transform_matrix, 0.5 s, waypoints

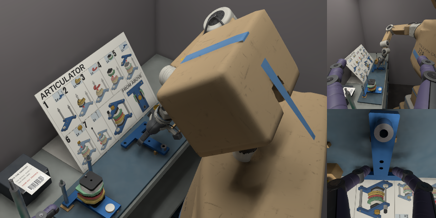R 362 -400 53, 43 -12 -89, 28 96 0, 39, tips 0 -29 146, 0 27 146. L 359 182 503, -11 -99 -7, -99 12 -2, 126, tips 0 75 146, 0 -74 147. Base. Camera -2 473 1065, 24 -69 -68, -94 -33 1
right matrix: -0.857 0.282 0.431 0.362 0.253 0.959 -0.125 -0.400 -0.449 0.002 -0.894 0.053; gripper: 0.039; thumb: 0.000 -0.029 0.146; index: 0.000 0.027 0.146
left matrix: -0.028 -0.993 -0.115 0.359 -0.067 0.116 -0.991 0.182 0.997 -0.020 -0.069 0.503; gripper: 0.126; thumb: 0.000 0.075 0.146; index: 0.000 -0.074 0.147
base: 0.000 0.000 0.000

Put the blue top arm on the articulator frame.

right matrix: -0.856 0.281 0.434 0.364 0.252 0.960 -0.122 -0.401 -0.451 0.005 -0.893 0.042; gripper: 0.002; thumb: 0.000 -0.008 0.141; index: 0.000 -0.001 0.137
left matrix: -0.029 -0.993 -0.115 0.359 -0.066 0.117 -0.991 0.182 0.997 -0.021 -0.069 0.503
